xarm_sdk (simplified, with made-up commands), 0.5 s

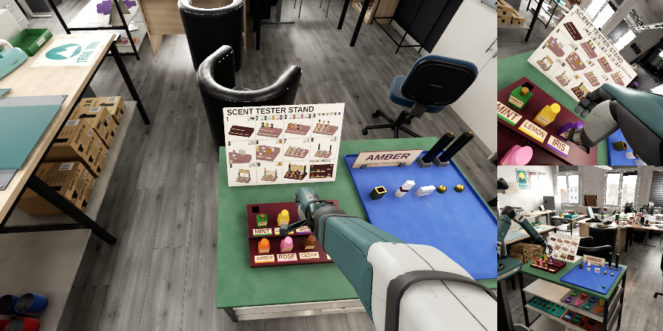R 115 549 143, 3 6 -100, 9 99 6, 35, tips 15 22 124, 22 72 125, 4 72 125. Base. Head 87 53. Camera -56 248 776, 3 61 -80, 100 -5 0
arm.set_servo_cartesian([115.0, 549.0, 142.9, 176.5, 1.4, 174.5])
arm.set_gripper_position(309)
arm.move_thumb(14.9, 22.0, 124.1)
arm.move_index(21.7, 71.6, 125.1)
arm.move_middle(3.8, 72.2, 125.3)
base.move(0.0, 0.0, 0.0)
head.move(87.1, 52.7)

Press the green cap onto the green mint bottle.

arm.set_servo_cartesian([241.4, 524.8, 134.4, 177.3, 1.2, 161.0])
arm.set_gripper_position(306)
arm.move_thumb(14.9, 21.8, 124.1)
arm.move_index(21.4, 71.4, 125.1)
arm.move_middle(3.8, 72.0, 125.3)
